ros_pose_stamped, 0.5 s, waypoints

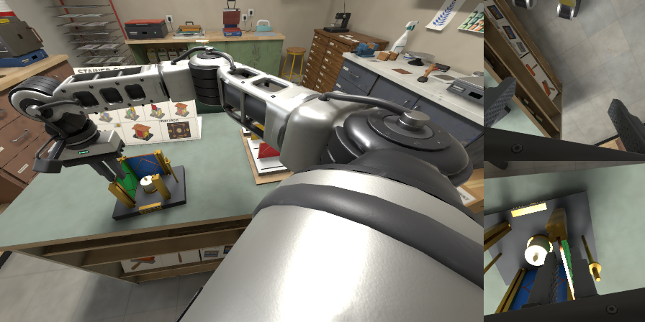R 516 -75 125, 0 0 -100, 60 80 0, 16. L 237 148 300, 0 0 -100, 0 100 0, 110. Base. Head -53 47. Camera 88 -64 462, 41 -55 -73, -80 -60 0
right_pose: {position: {x: 0.5156, y: -0.0749, z: 0.1249}, orientation: {x: 0.316, y: 0.949, z: -0.002, w: 0.001}}
right_gripper: {position: 0.0163}
left_pose: {position: {x: 0.2373, y: 0.1485, z: 0.2998}, orientation: {x: -0.001, y: 1.000, z: -0.001, w: 0.000}}
left_gripper: {position: 0.1100}
base: {forward: 0.0000, left: 0.0000, turn_left: 0.000}
head: {pan: -0.924, tilt: 0.815}

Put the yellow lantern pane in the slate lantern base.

right_pose: {position: {x: 0.4911, y: -0.1459, z: 0.1695}, orientation: {x: 0.404, y: 0.915, z: 0.001, w: -0.001}}
right_gripper: {position: 0.0223}
left_pose: {position: {x: 0.2370, y: 0.1485, z: 0.3005}, orientation: {x: -0.001, y: 1.000, z: -0.001, w: 0.000}}
head: {pan: -0.922, tilt: 0.814}
